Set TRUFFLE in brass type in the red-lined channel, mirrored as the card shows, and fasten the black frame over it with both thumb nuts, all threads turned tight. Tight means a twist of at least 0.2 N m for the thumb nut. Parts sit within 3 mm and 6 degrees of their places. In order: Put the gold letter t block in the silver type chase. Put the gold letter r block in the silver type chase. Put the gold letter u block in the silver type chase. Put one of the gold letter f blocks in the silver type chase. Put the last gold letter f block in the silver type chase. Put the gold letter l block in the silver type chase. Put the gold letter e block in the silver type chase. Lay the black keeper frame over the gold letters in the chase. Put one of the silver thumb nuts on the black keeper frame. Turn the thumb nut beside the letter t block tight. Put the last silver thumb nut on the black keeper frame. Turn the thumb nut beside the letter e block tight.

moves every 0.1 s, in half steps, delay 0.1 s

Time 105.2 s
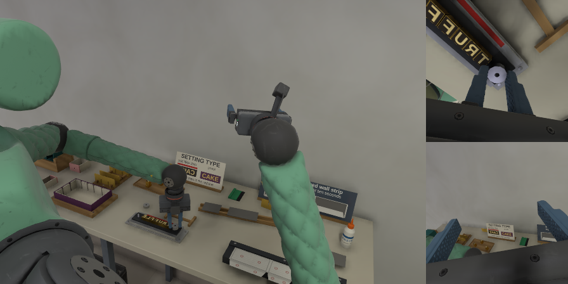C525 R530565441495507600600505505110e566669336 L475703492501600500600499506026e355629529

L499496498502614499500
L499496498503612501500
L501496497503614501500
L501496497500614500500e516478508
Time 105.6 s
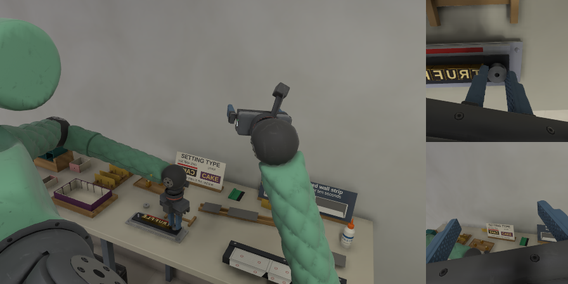C525 R530565441495507600600505505110e566669336 L475703492501600500570499429026e356625530

L501496497500612500500
L501496497502604499500
L501496497502568499500
hold
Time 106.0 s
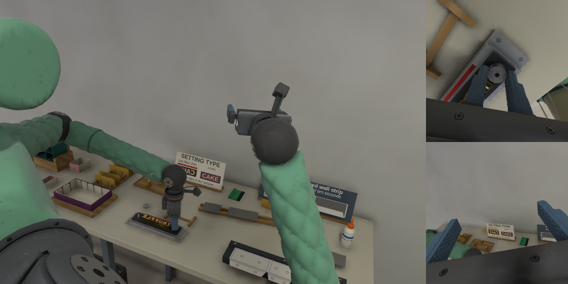C525 R530565441495507600600505505110e566669335 L475703492501600499496499400026e357621531

hold
hold
L501496497502500499510
L501496497502500499506
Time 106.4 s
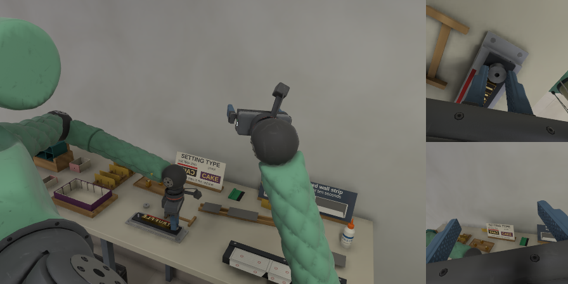C525 R530565441495507600600505505110e566669335 L475703492500600500485500401026e358620532

hold
hold
L499498498500474500500
L499496498500430500500
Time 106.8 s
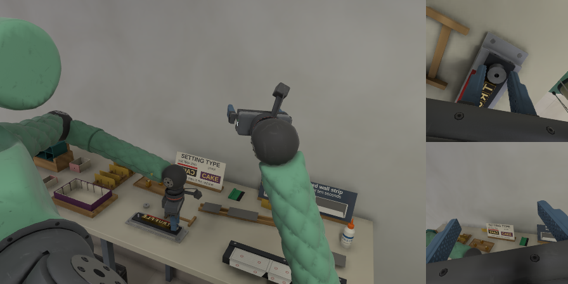C525 R530565441495507600600505505110e566669335 L475702492501600500487500401032e358620532

L499496498500400500500
L501496497500392500500e503520497
L498498496498390501500
L501496497499388498500
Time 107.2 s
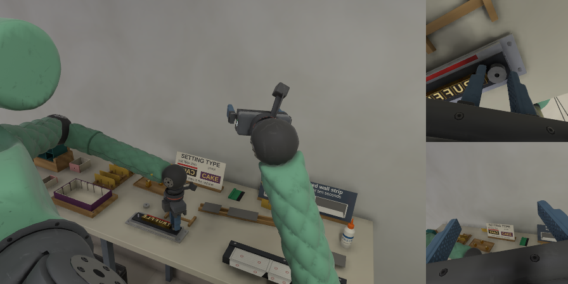C525 R530565441495507600600505505110e566669336 L475702492500600500556500417032e357624531

L498498496500388500500
L498498496500388500500e504520494
L499498498500392500500
L501496497500390500500
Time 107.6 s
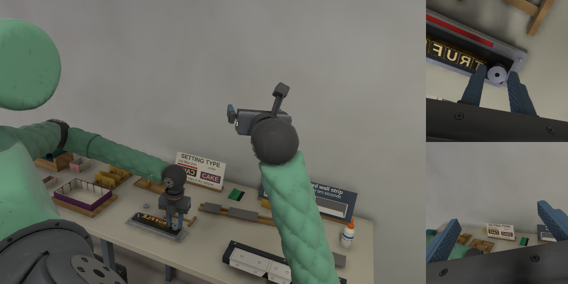C525 R530565441495507600600505505110e566669336 L475702492500600500599500486032e356628529

L501498497500388500500
L499496498499388498500
L499498498499388498500
L498498496500392500500e504522494
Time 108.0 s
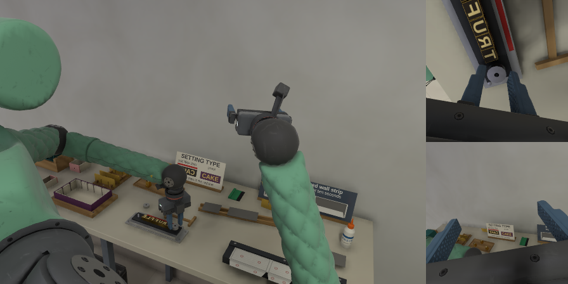C525 R530565441495507600600505505110e566669335 L475702492501600500577500564032e354633527

L501496497500390500500
L501496497500390500500
L501498497500390500500
L498498496500388500500
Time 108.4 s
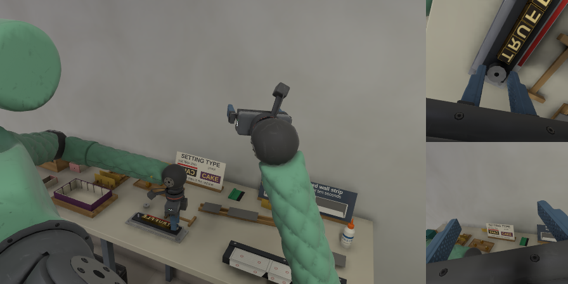C525 R530565441495507600600505505110e566669336 L475702492501600500504500600032e353637526

L498496496500390500500e504524490
L501496497500390500500
L501498497500390500500
L499498498500390500500
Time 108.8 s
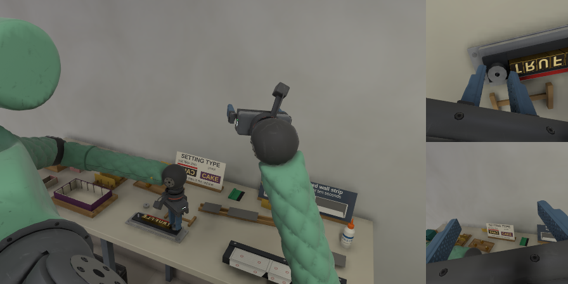C525 R530565441495507600600505505110e566669336 L475702492501600500429500571032e353643523

L499498498500388500500
L499498498500390500500e505530487
L500498496500390500500
L500496496500390500500
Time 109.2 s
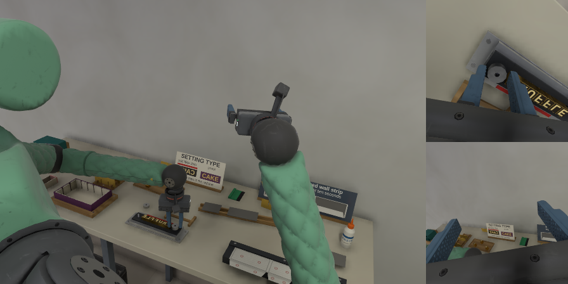C525 R530565441495507600600505505110e566669336 L475702492501600500400501494032e352649520

L499496498500390500500
L499498498500390500500
L499498498500406500500e506530482
L499498498500438500500
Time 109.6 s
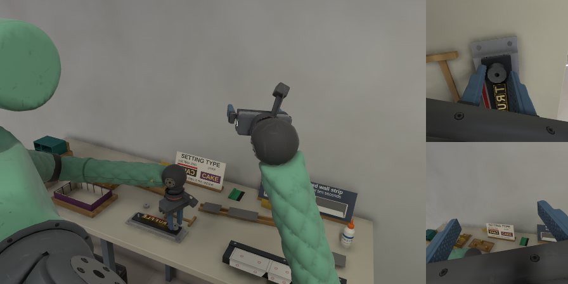C525 R530565441495507600600505505110e566669336 L475702492501600500435500424032e351657516

L499496498500468500468
L501498497500488500500
L501496497
hold
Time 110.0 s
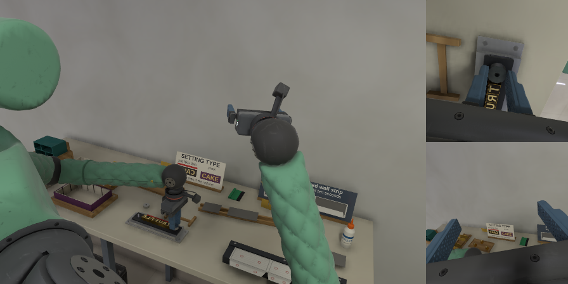C525 R530565441495507600600505505110e566669335 L475702492501600500454500411024e351659514

L499498498500526500500
L499498498502572499500
L499498498502602499500
L499498498502612499500
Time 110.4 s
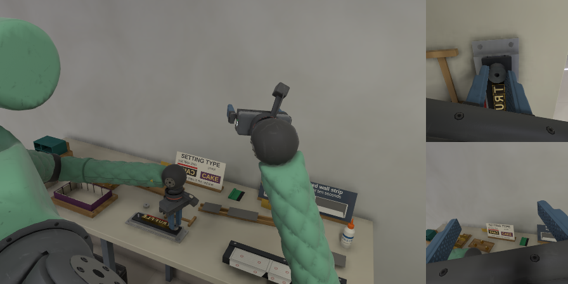C525 R530565441495507600600505505110e566669335 L475702492501600500426500433024e351657515

L501498497503612501500
L501498497503614501500
L501498497502612499500e510468520
L499498498500614500500
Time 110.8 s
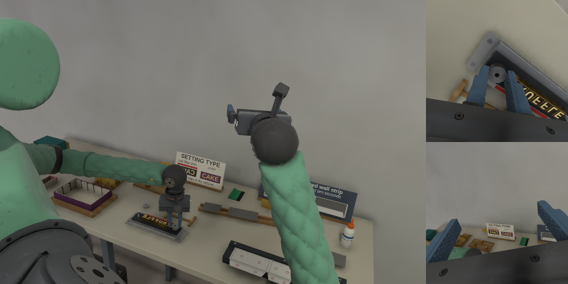C525 R530565441495507600600505505110e566669335 L475702492500600500401500510024e352650519

L499498498500614500500
L499498498502614499500
L501498497502614499500
L501498497502614499500
